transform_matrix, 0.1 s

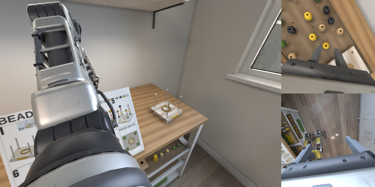R 305 -351 446, 0 0 -100, 0 -100 0, 110. L 30 701 75, -29 29 -91, 71 70 0, 41. Base. Head 62 30. Camera 83 80 466, 41 77 -50, 88 -47 0
right matrix: 1.000 -0.001 -0.001 0.305 -0.001 -1.000 -0.001 -0.351 -0.001 0.001 -1.000 0.446; gripper: 0.110
left matrix: -0.641 0.713 -0.286 0.030 0.650 0.701 0.292 0.701 0.408 0.001 -0.913 0.075; gripper: 0.041
base: 0.000 0.000 0.000
head: 1.080 0.518

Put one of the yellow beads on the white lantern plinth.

right matrix: 1.000 -0.001 0.000 0.305 -0.001 -1.000 -0.001 -0.352 0.000 0.001 -1.000 0.446
left matrix: -0.624 0.730 -0.280 0.020 0.666 0.684 0.298 0.703 0.409 0.000 -0.913 0.082
head: 1.078 0.519
